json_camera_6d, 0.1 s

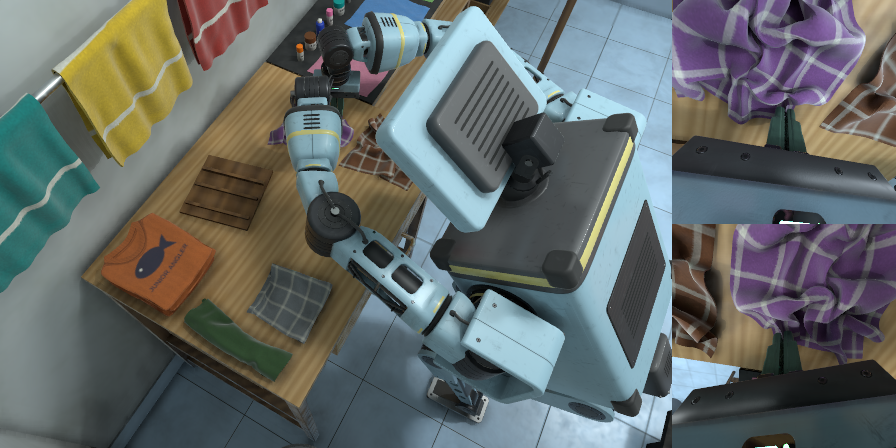R 5 -291 1293, 3 48 88, -100 -6 7, 2. L -43 -174 1231, 3 48 88, 94 28 -18, 2. Base. Camera 1811, -2 -48 -88
{"right": {"position": [0.005, -0.291, 1.293], "rotation": [-0.082, 0.876, -0.475, -0.996, -0.057, 0.066], "gripper": 0.002}, "left": {"position": [-0.043, -0.174, 1.231], "rotation": [0.328, -0.835, 0.443, 0.944, 0.276, -0.179], "gripper": 0.002}, "base": [0.000, 0.000, 0.000]}

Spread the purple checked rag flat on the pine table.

{"right": {"position": [0.005, -0.291, 1.294], "rotation": [-0.090, 0.875, -0.476, -0.995, -0.063, 0.073], "gripper": 0.004}, "left": {"position": [-0.044, -0.175, 1.230], "rotation": [0.332, -0.833, 0.442, 0.943, 0.279, -0.182], "gripper": 0.000}, "base": [0.000, 0.000, 0.000]}
